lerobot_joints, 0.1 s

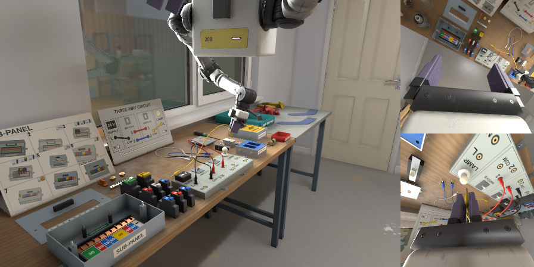R joints -52 10 -60 112 -59 -83 107, -78 -28 966, 23 -23 -94, 66 75 -2, 10. L joints 104 35 -84 112 -76 72 4, 468 40 1447, 12 -43 -89, -96 -27 0, 94. Torso joints 768. Base. Camera 1057 553 1336, -79 -54 -29, -56 83 0
{"right_j1.pos": -52.5, "right_j2.pos": 9.9, "right_j3.pos": -60.5, "right_j4.pos": 111.6, "right_j5.pos": -59.5, "right_j6.pos": -83.0, "right_j7.pos": 106.6, "right_grip.pos": 11, "left_j1.pos": 103.8, "left_j2.pos": 35.0, "left_j3.pos": -84.3, "left_j4.pos": 111.9, "left_j5.pos": -76.0, "left_j6.pos": 71.5, "left_j7.pos": 4.2, "left_grip.pos": 100, "t1.pos": 768.2, "forward.pos": 0.0, "left.pos": 0.0, "turn_left.pos": 0.0}

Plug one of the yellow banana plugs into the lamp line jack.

{"right_j1.pos": -47.4, "right_j2.pos": 3.9, "right_j3.pos": -62.1, "right_j4.pos": 96.9, "right_j5.pos": -67.3, "right_j6.pos": -83.4, "right_j7.pos": 112.6, "right_grip.pos": 0, "left_j1.pos": 103.8, "left_j2.pos": 35.0, "left_j3.pos": -84.3, "left_j4.pos": 111.9, "left_j5.pos": -76.0, "left_j6.pos": 71.5, "left_j7.pos": 4.2, "left_grip.pos": 100, "t1.pos": 768.0, "forward.pos": -0.2, "left.pos": 0.0, "turn_left.pos": 0.0}
